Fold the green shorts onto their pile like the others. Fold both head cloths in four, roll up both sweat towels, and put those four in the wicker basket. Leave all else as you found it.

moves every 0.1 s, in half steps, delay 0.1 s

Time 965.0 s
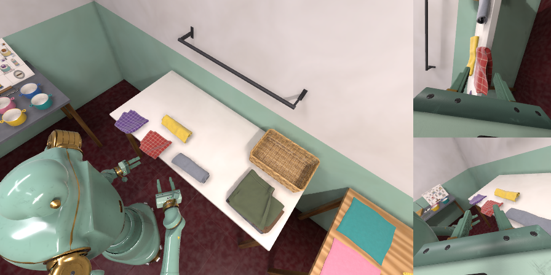C559 R460741332468522592594520528048e470723209 L405815390577516562487599491054e321752333

R498488513504496488500 L495510509498488499500e510508498
R498478521508492479500 L492516516501478498500
R499478520509492478500 L491514513503478499500
R499482515508494484500 L493510510501482498500
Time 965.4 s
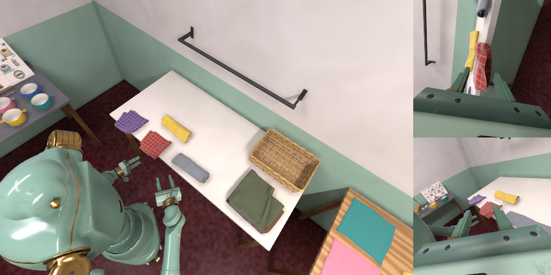C559 R460738334467522592594511531048e472722212 L404817392571515569489599490054e324753332

R496488512505496489500 L495508506501488498500
R496492507504498493500 L498506504500492500500
L499502502500496500500
R500498500
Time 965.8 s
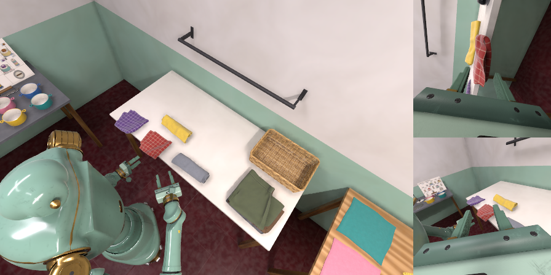C559 R459735337466521592594500534048e473722214 L403819393564514576491599489054e329755328

hold
hold
L501500503500500500503
L502502505501500498505
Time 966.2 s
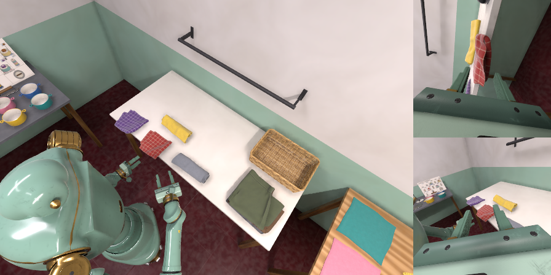C559 R459735337466520592594500534048e473722214 L403819394564514576491599489057e329755328

L504504509
L506506514504500497503
L508508520506500496500
L512508522504500496505
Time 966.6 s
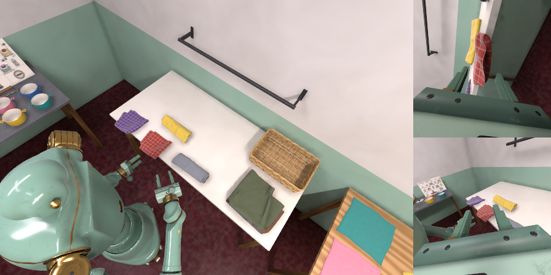C559 R459735337466520592594500534048e473722214 L405821397564510576493599492062e331758332

L513510522504500496500
L514508525506500496503
L514504525504500496500
L515502523504500496500
